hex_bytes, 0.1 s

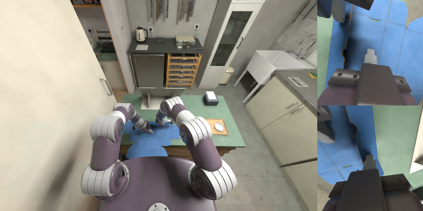R 25 878 484, 2 98 21, 11 -21 97, 0. L -65 901 413, 47 88 -8, -12 -2 -99, 0. Base. Head 0 52. Camera 1791, 0 78 62, 100 0 0

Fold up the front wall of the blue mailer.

7E9874735800800800FFF800800800800800800FFF800800800800800
